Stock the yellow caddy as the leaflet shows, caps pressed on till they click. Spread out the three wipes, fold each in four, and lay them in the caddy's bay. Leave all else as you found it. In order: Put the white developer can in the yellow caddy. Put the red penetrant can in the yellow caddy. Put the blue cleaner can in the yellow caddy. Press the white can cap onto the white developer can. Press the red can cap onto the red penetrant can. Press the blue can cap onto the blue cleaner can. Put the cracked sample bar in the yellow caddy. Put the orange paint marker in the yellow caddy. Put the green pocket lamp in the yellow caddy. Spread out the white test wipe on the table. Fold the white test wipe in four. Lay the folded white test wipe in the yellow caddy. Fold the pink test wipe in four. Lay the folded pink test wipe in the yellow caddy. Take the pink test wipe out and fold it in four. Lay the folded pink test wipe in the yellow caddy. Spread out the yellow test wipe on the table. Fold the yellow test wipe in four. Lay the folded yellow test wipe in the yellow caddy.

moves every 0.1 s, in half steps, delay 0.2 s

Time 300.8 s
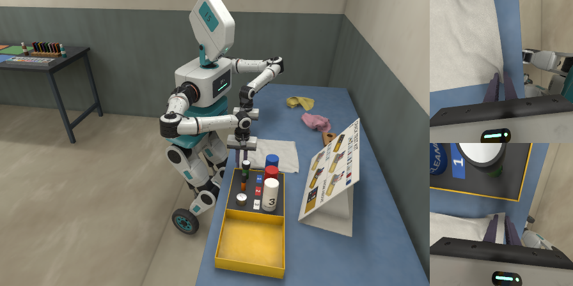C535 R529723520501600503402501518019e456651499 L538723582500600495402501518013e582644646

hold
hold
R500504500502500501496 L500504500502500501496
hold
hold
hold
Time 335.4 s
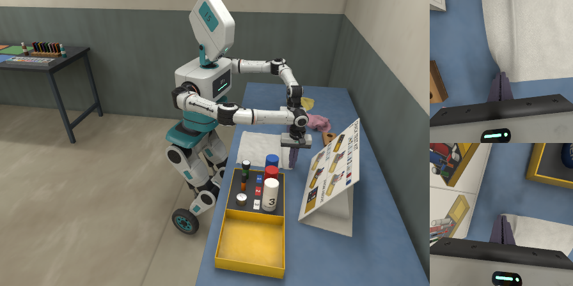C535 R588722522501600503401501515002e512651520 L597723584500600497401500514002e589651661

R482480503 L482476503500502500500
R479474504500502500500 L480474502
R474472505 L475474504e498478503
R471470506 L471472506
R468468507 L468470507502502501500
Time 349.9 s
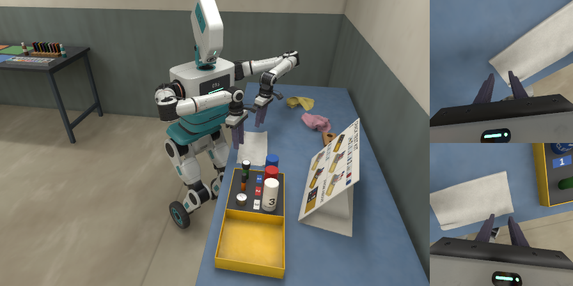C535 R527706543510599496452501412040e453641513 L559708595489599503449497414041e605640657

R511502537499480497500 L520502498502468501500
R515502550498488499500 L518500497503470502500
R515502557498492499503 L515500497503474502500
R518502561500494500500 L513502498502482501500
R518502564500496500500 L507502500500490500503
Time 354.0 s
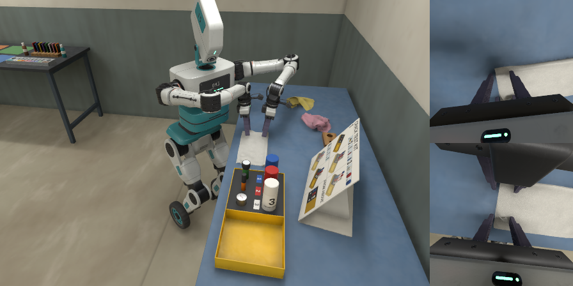C535 R544723597514599498482500402046e495644536 L565723594486599502483500401047e606646660

R503508499
hold
hold
R500506500500498500491 L502504501502500501490
hold
hold
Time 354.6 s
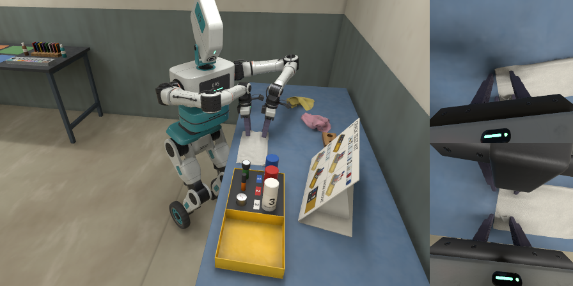C535 R544723597514599497482499402046e495644537 L565723594486599501483499401047e607646660

hold
hold
hold
hold
hold
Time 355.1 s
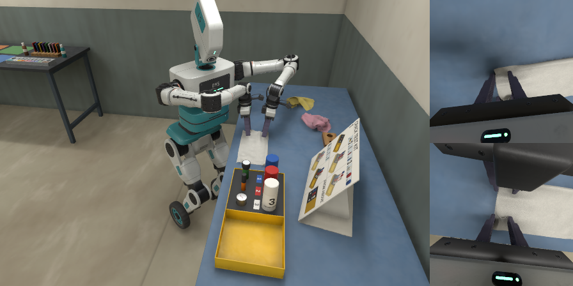C535 R544723597514599497483499401037e495644537 L565723594486599502483499401037e607646660

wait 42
R502506501503500499490 L502506501503500499490
hold
hold
hold
hold
L501506503
R499508502502500501490 L501506503502500501490
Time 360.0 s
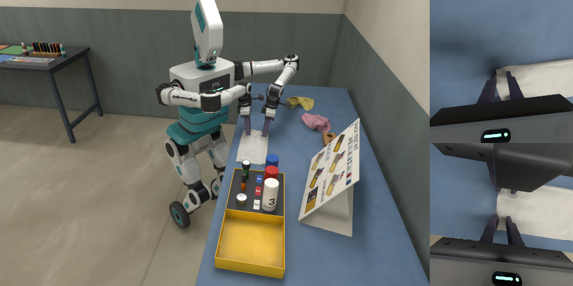C535 R545723597514599497483500401027e495644537 L566723594487599502483499402027e606646660

hold
hold
hold
R499508502500500500491 L501506503502500501491
hold
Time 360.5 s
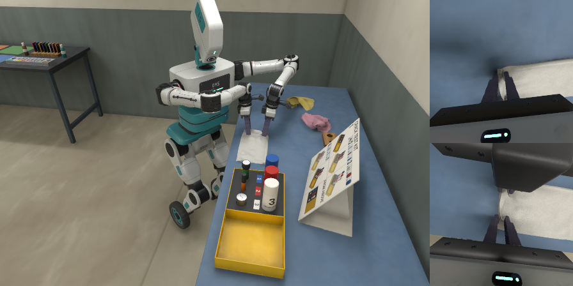C535 R545723597514599497483500401017e495644537 L565723594486599502483499402018e606646660

hold
R497508501502500501494 L501506503501500498495
R497508501502500501494 L501506503501500498495
hold
hold
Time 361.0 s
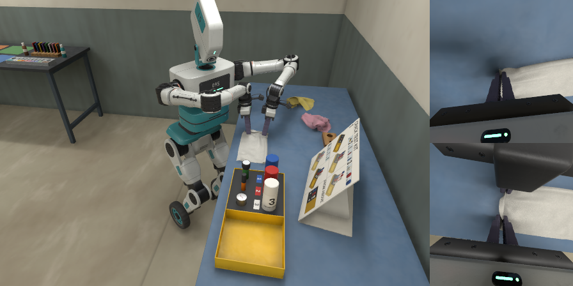C535 R545723597514599498483500402008e495644537 L565723594487599502483499402005e606646660

hold
L502506501502500501490
hold
hold
hold
hold
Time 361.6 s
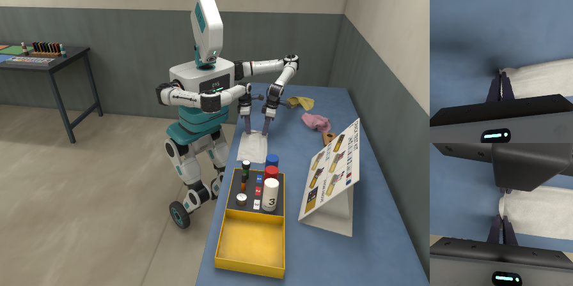C535 R545723597514599498483500402008e495644536 L565723594486599502483500401005e606646660

L501508503501500498500
hold
hold
R498506499 L502504501
R498502496 L501502498
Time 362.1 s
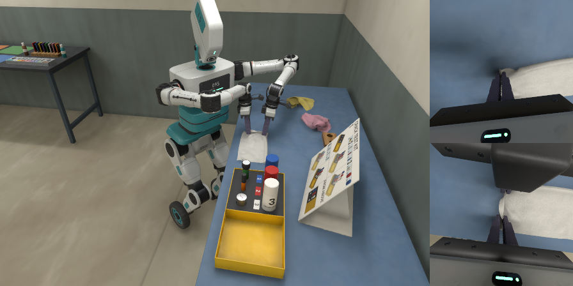C535 R545723597514599498483500402008e495644536 L565723594486599502483499401004e606646660

R498498492 L501496494
R497494489 L500488488
R497486489 L498484487
R497480489 L498482487
R496480486 L497480485
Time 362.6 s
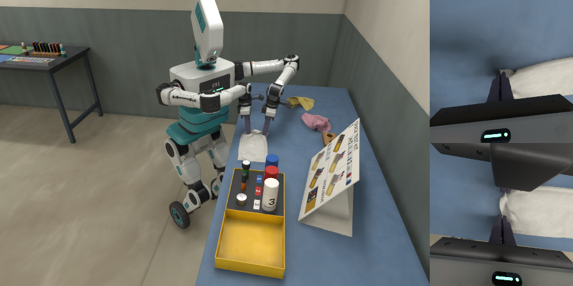C535 R544721596514599498483500402003e493643535 L565721592486599503483500402003e606645658

R497480482 L497478482
R495476476 L497476477
R495472474502500501500 L497474473503500499500
R494472471 L495472469
R493472468503500499500 L494470466
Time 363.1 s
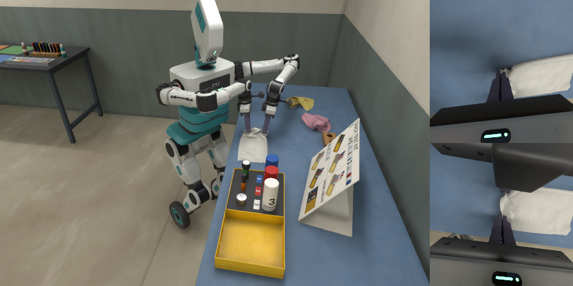C535 R543715591514599498483501402003e489641531 L564715587486599503483500402003e605642652

R495470469 L495470469503500499500
R495470469 L497470470
R495472469502500501500 L495470469
R493472468 L495472469e484476472
R493472468503500499500 L496472467503500499500e481476468
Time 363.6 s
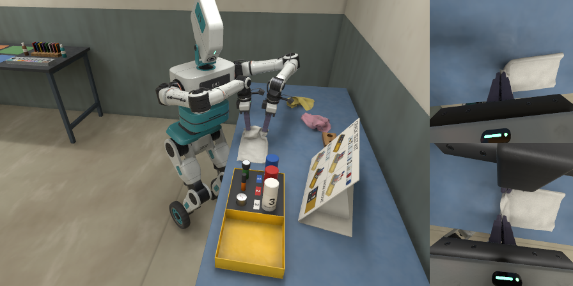C535 R542707582514599500483503402003e481638526 L563707578487599505483503402003e602638643

R495472469 L495472469e482484467
R495476469502500501500 L495476469503500499500e484492468
R493482468504500500500 L496482467503500499500
R494496466 L496496467504500498500
R494510466504500500500e472512481 L497510466505500499500
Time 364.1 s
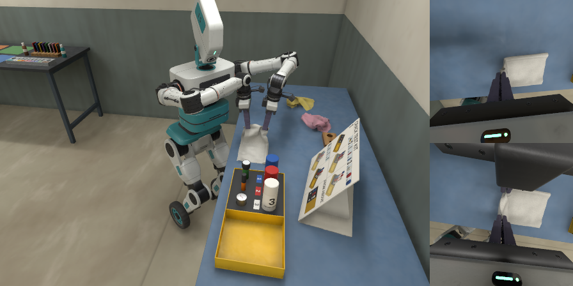C535 R540699574515599503483505402003e473638521 L561699570487599508483505402003e597634634

R493520468507500500500e470518480 L498520468505500499500
R493524468507500500500e468522479 L496524467505500499500
R491526467507500500500e469524482 L495526465506500497500
R494528466507500500500 L497528466506500497500
R494528466505500499500 L499526467506500497500
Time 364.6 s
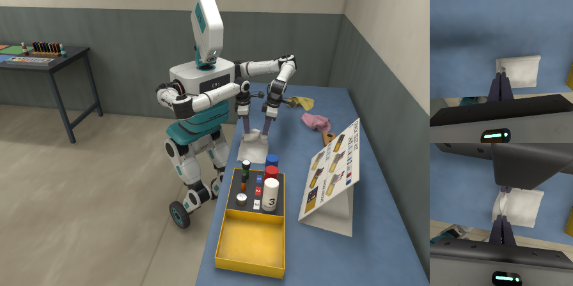C535 R539703564516598509483511402003e465643516 L560703561488598513482511402003e591636621

R493526468505500499500 L498524468505500499500
R491526467507500500500 L496526467505500499500
R491526467507500500500 L497526466506500497500
R494524471507500500500 L498524468506500497500
R494522475507500500500 L499520474505500499500
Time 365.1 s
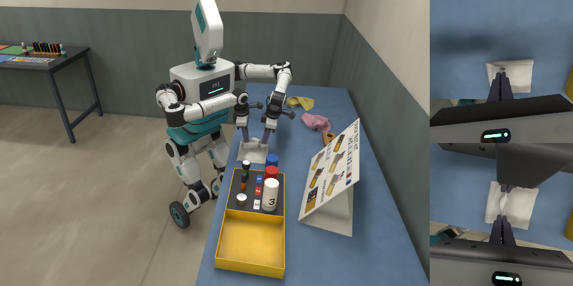C535 R537710555517597515483518403003e457650512 L559710552489597520483518403003e582642610

R495520481504500500500 L500518479504500498500
R496518484504500500500 L500516484504500498500
R495516485504500500500 L499516486504500498500
R494516487504500500500 L499516486505500499500
R495514488504500500500 L501514487504500498500
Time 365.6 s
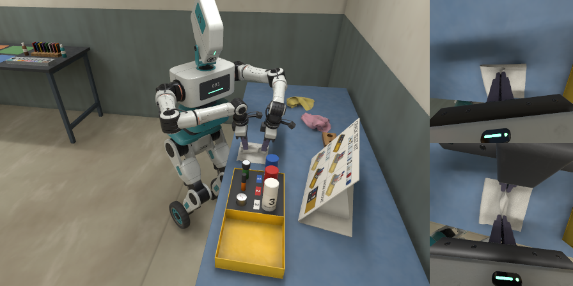C535 R536715549518596521484524404003e453654511 L558715545490596526483524404003e574646602

R496512491504500500500 L500512488504500498500
R497510494504500500500 L502506492
R498506496 L503504495501500498500
hold
hold
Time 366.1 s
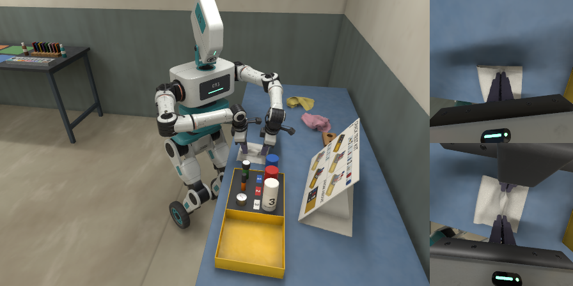C535 R536718546519595525484528405003e450657510 L557718542490595529483527405003e569649598

hold
L503500499
R497502501
R497502498499500502500 L502500497
R496502495 L501502491498500499500
R494502494497500501500 L500504488
R492504493496500502500 L498504487496500500500
R492504493 L499502486
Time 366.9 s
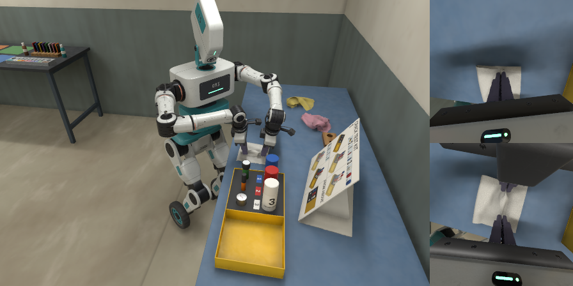C535 R536719545519595524484527405003e450657510 L557719541490595529483527405003e567650596

R495504493496500502500 L503500488
R494504494 L502502489497500498500
hold
hold
L504500498
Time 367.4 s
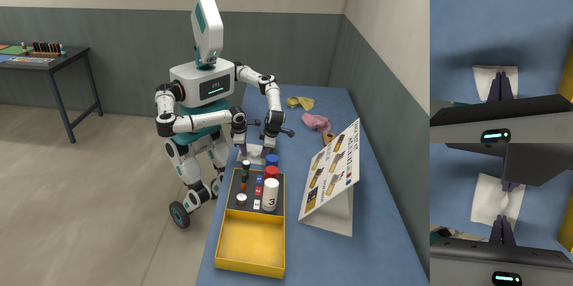C535 R535720543519596521483524405003e449657510 L556720538490596527483525405003e565651595

hold
hold
R497500501499498502519 L505498499500500500519
hold
R496500502501500503500
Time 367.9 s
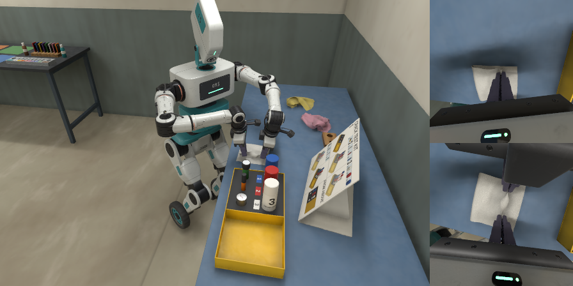C535 R535720543519596521483524404003e449657510 L556720538490596526483525405003e565651595

R499500502 L500500500
hold
hold
hold
hold
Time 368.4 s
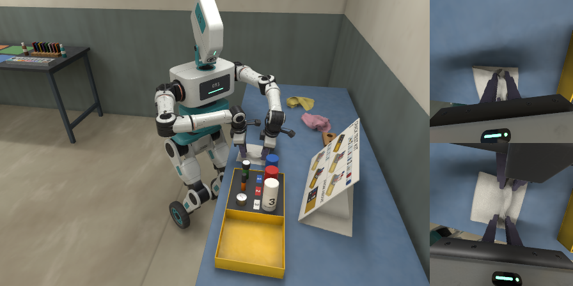C535 R534720543518596521483524404022e450657510 L557720538490596526483524405022e565651595

R500500496496500500500 L499500495496500500500
R499502490491500499500 L497502489490500501500
R497504482487500502500 L497502482486500504500
R495504476484500504500 L497504477484500504500
R496504475482500503500 L495504476482498503500
R495502476485500503500 L495502476485498503500
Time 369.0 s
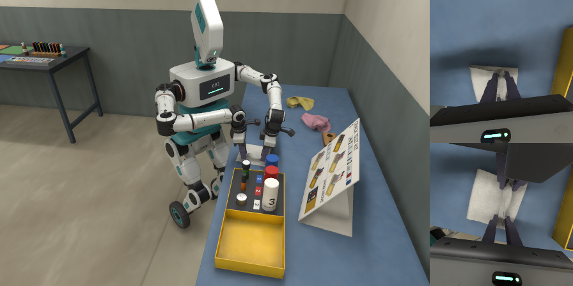C535 R534720540516598512483515403022e451655510 L556720534489598517482515403022e569650598

R495500476487500502500 L495500476487500502500
R496498479489500503500 L497500477489500503500
R497492485492500502500 L498494483492500502500
R497484489495500501500 L497486489493500500500
R498474496496500500500 L498474496
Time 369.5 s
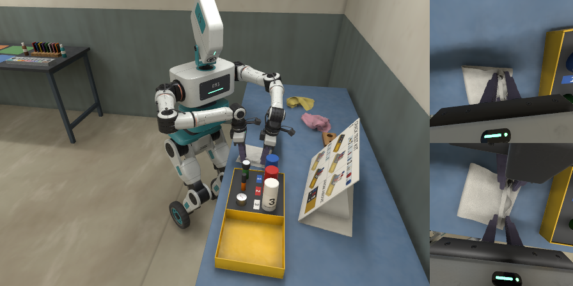C535 R533720534514599501483504402022e451653511 L555720529487599506483504402022e572649599

R501466503497500501500 L501464503497500501500
R501462505e509472505 L501460505
R503464506497500501500 L502464508
R501472505 L501472505
R500484504 L501482503499500502500
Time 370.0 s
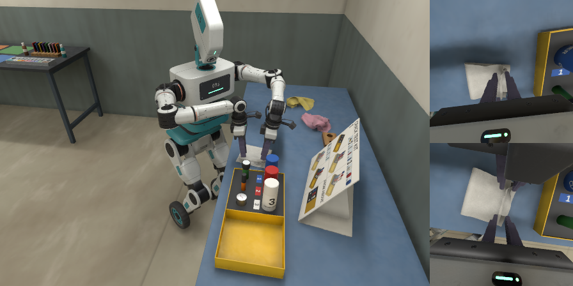C535 R533711534514599498483500402022e452647512 L555711529487599503483501401022e573644602

R500492500
hold
hold
hold
R503504506 L501502505501504498497
R505508515 L504506509499506497492
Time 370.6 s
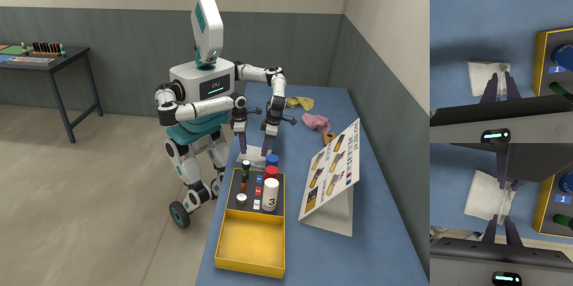C535 R533709535514599497483500401022e453645512 L555709529486599502483500401022e574643602

R508510521501500498500 L508508514498508499500
R511512525499500497500 L509508519498510499487
R512512528 L509510519499512497500
R512514528499500497500 L509510519499512497492
R510514527 L511512520501512498500
